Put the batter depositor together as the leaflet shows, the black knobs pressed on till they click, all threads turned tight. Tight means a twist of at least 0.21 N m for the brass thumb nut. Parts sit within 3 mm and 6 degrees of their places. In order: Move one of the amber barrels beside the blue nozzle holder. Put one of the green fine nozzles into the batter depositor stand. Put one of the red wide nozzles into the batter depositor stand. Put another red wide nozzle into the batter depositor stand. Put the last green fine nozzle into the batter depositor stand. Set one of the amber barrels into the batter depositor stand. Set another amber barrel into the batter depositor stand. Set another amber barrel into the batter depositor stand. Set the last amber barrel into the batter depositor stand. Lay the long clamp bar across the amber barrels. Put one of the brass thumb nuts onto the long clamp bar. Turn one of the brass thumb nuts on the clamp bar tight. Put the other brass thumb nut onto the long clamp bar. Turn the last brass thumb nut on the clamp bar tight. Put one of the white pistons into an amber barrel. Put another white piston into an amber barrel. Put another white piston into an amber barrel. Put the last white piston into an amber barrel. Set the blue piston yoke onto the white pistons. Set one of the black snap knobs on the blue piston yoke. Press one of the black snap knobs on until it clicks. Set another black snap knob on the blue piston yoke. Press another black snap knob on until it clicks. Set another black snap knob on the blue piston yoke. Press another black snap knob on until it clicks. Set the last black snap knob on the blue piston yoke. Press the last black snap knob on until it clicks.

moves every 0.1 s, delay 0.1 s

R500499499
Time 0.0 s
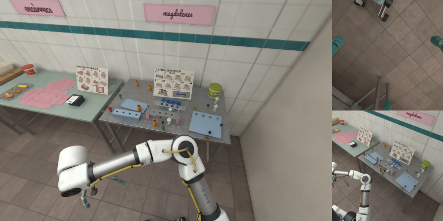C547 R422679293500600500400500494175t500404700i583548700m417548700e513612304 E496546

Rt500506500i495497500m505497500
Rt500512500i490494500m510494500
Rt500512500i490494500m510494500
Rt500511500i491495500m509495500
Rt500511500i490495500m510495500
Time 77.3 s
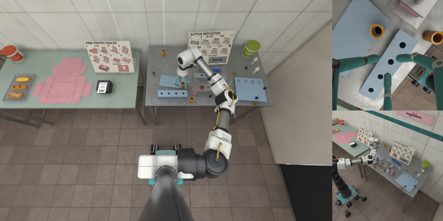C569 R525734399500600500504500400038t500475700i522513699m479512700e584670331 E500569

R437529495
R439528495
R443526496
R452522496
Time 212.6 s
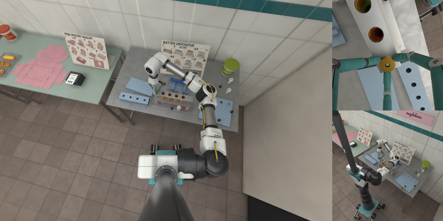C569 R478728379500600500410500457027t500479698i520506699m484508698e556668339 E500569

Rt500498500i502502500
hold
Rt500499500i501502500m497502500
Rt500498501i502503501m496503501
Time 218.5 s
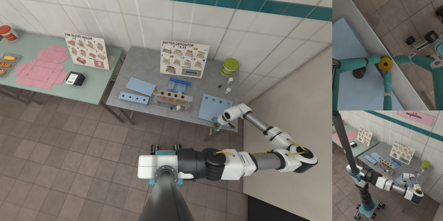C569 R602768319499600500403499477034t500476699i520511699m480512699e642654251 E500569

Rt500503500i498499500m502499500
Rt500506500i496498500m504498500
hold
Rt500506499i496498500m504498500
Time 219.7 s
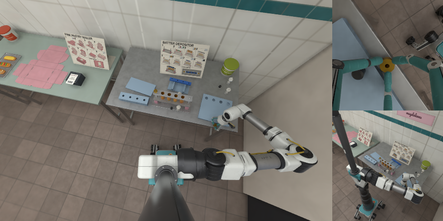C569 R602768319499600500403499477023t500483699i514508699m483511699e642654251 E500569

Rt500513496i484492494m518489493
Rm518488493
Rt500513496i483492494m519488493
R499496499t500514495i483491493
R499490499i482491493m520487492
R496479502
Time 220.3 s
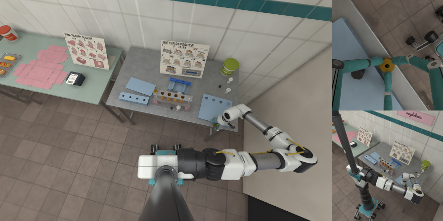C569 R602768319499600500403499477023t500483698i514508698m483511699e642654251 E500569

R491467505500500499500t500514496i481491493m521486492
R481459513t500515495i480491492m522486491
R469457522
R460459530t500516495i479490491m524485490
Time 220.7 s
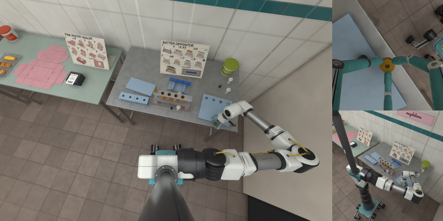C569 R598758322500600500403500477022t500483698i514508698m483511699e642653250 E500569

R455461534i478489491
R453462535
R452462535t500517494e488517551
R452462535
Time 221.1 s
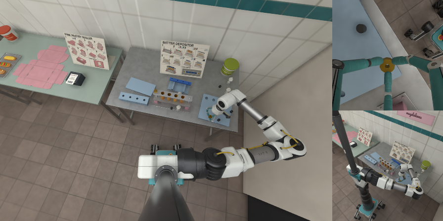C569 R585746333500600500403500477022t500484698i513508698m483511699e640660262 E500569

R452462535
R452462535
R451462535
R451463535
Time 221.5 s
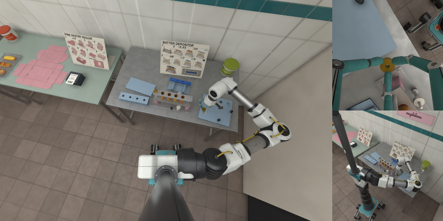C569 R570734344500600500403500477022t500484698i513508698m483511699e634664281 E500569

R451463536t500516495i478490491
R453468535
R455476533501500501500
R461486528
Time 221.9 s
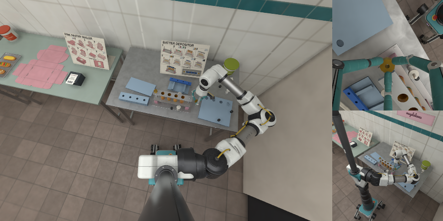C569 R555723356500600499403500477022t500484698i513508698m483511699e624666300 E500569

R471495520
R481499512501500501500
hold
hold
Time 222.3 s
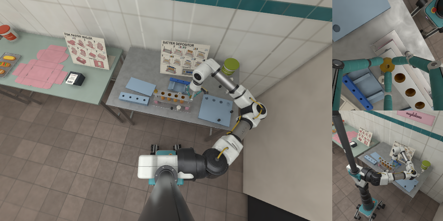C569 R546721363499600500403499477022t500484698i513508698m483511699e616666310 E500569

Ri477491491m525485489
R499499499
hold
hold
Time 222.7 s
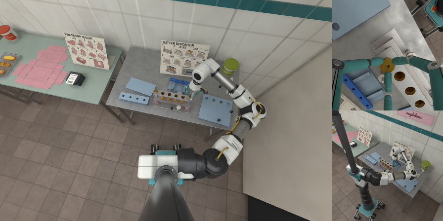C569 R546721363499600501403499477022t500484698i513509698m483511699e615666310 E500569

hold
R499500499
R499502499501500501500
R499505499
R500506499501500502500
R500506499501500501500
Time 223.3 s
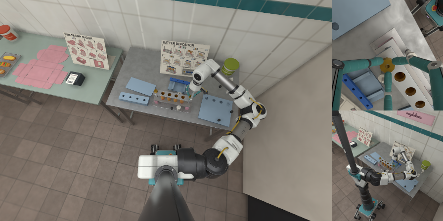C569 R546722363498600501403498477022t500484698i513509698m483511699e616667310 E500569

R500506499
R499506499
R499506499
R499505499
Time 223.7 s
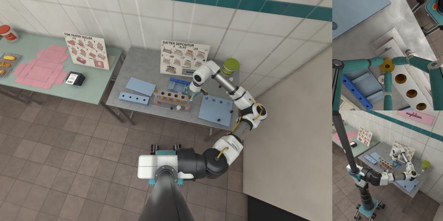C569 R546725363497600502403497477022t500484698i513509698m483511699e617668309 E500569

hold
R499501499
R499499499
hold
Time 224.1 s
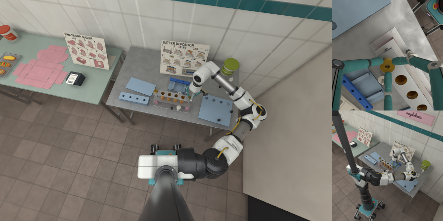C569 R546726364497600502403497477022t500484698i513509698m483511699e617668309 E500569

hold
R499499499
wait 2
R497501501499500498500t500508498i487495496m515492495
R495503502498497497500t500501500i499499500m501499500
R495503503498479497500t500499500i501500500m499500500
R495503502499458498500t500499500i501501500m498501500
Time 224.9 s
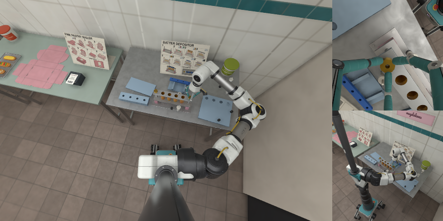C569 R545726364498600501403499477024t500483699i514509699m483511699e616668310 E500569

R497501501500442499500t500499500i501501500m498502500
R497500500501434500500t500499499i501501499m497502500
R498499498501431500500t500495500i505502500m497502500
R499499499500431500500t500494500i506502500m498500500
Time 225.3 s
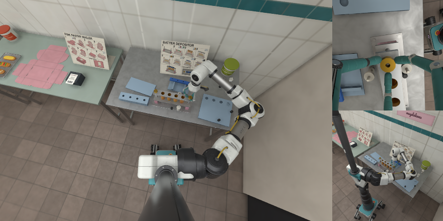C569 R545727364500600500428500430030t500480699i517512699m480513699e614668311 E500569

R499498499500431500500t500496501i506501501
R499498499500431500500i502500501
R499498499501430500500m499500500
R499499499501430500500i499500500
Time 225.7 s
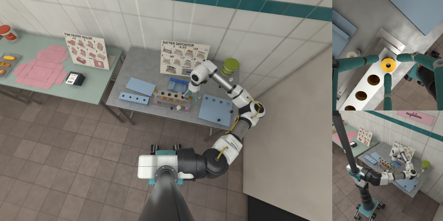C569 R545727364500600500498500400040t500474699i524513699m478513699e614667311 E500569

R499499499500430500500
R499499499500431500500
R499499499500431500500e503494498
R499499499500431500500
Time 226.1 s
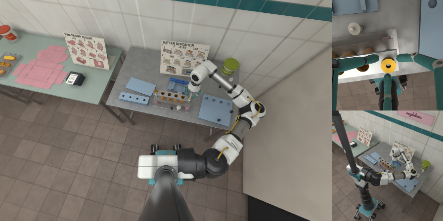C569 R545727364500600500569500428039t500474699i523513699m477513699e615666311 E500569

R499499498500431500500
R499498499500430500500
R499499499500430500500
R499499499500430500500
